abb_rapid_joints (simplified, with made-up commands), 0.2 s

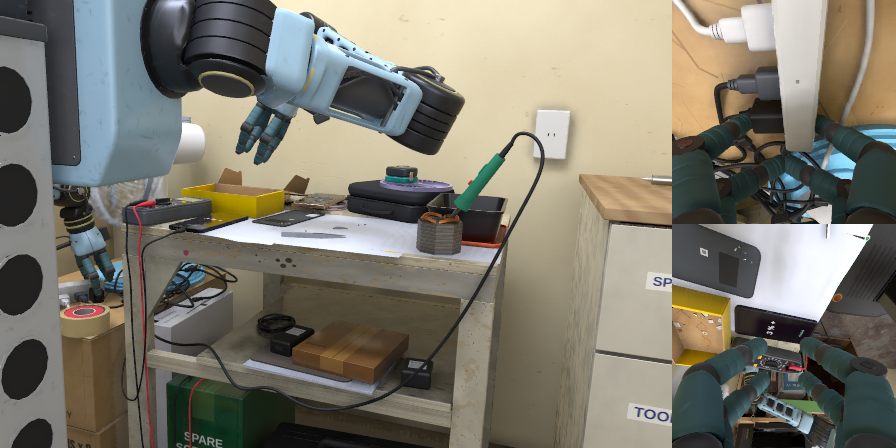R joints 67 45 -53 109 98 -93 -128, 435 -97 762, -7 45 -89, -99 -15 0, 28, tips 19 -22 131, 19 22 131, -19 21 131, -19 -22 131. L joints 37 46 -53 69 -114 59 66, 540 321 437, 21 -16 -96, 61 79 0, 47, tips 18 30 130, 19 -34 130, -19 -4 119, -19 6 120. Torso joints 418. Base. Camera -526 -528 841, 94 27 -19, 28 -96 3
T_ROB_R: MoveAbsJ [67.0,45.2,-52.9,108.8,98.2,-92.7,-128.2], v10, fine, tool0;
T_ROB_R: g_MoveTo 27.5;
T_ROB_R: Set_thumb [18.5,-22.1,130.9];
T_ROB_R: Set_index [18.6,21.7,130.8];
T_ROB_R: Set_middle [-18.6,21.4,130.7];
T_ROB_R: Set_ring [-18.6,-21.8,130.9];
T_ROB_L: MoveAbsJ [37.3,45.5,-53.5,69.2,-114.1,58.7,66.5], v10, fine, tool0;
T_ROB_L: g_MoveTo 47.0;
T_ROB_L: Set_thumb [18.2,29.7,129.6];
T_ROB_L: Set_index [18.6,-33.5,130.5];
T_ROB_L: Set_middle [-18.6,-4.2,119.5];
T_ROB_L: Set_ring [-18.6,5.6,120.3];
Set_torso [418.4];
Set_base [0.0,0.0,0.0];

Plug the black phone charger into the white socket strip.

T_ROB_R: g_MoveTo 27.8;
T_ROB_R: Set_thumb [18.5,-22.2,130.9];
T_ROB_R: Set_middle [-18.6,21.8,130.3];
T_ROB_R: Set_ring [-18.6,-21.3,131.0];
T_ROB_L: MoveAbsJ [37.2,45.6,-53.5,69.3,-114.3,58.6,66.8], v10, fine, tool0;
T_ROB_L: g_MoveTo 32.1;
T_ROB_L: Set_thumb [18.4,-8.9,112.0];
T_ROB_L: Set_index [18.6,21.8,98.7];
T_ROB_L: Set_middle [-18.6,14.0,104.6];
T_ROB_L: Set_ring [-18.6,-14.3,103.9];
Set_base [0.0,0.1,0.0];
